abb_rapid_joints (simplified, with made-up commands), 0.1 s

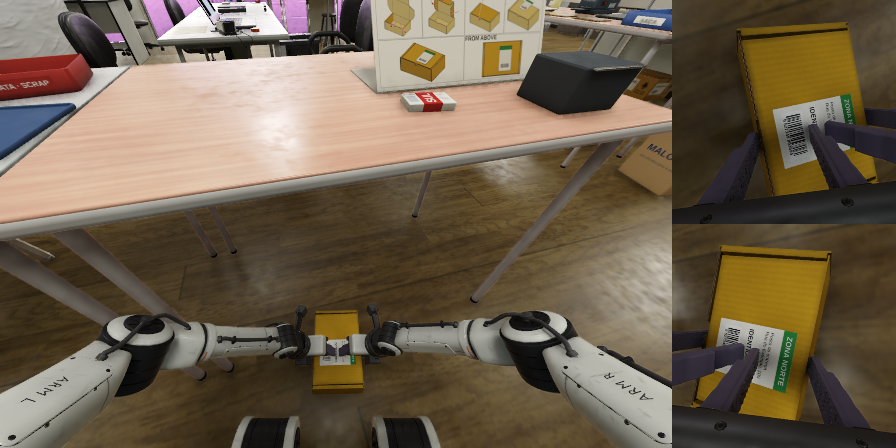R joints 45 13 -116 54 63 -19 -118, 395 -54 134, 15 31 -94, 7 -95 -31, 65. L joints 44 12 -114 54 56 -21 -110, 394 46 134, 17 -30 -94, -3 -95 30, 65. Torso joints 11. Base. Head 0 46. Camera 151 0 981, 69 0 -72, 0 -100 0
T_ROB_R: MoveAbsJ [45.2,13.0,-116.0,54.0,62.7,-19.3,-117.7], v10, fine, tool0;
T_ROB_R: g_MoveTo 64.8;
T_ROB_L: MoveAbsJ [44.1,12.4,-114.3,54.2,55.7,-20.8,-110.2], v10, fine, tool0;
T_ROB_L: g_MoveTo 64.9;
Set_torso [11.2];
Set_base [0.0,0.0,0.0];
Set_head [0.0,46.0];

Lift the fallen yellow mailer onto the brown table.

T_ROB_R: MoveAbsJ [45.0,12.3,-115.6,54.3,63.2,-17.7,-118.2], v200, fine, tool0;
T_ROB_R: g_MoveTo 62.3;
T_ROB_L: MoveAbsJ [43.9,11.7,-114.0,54.6,56.1,-19.1,-110.7], v200, fine, tool0;
T_ROB_L: g_MoveTo 62.4;
Set_base [-7.8,0.0,0.4];
Set_head [-0.1,46.0];
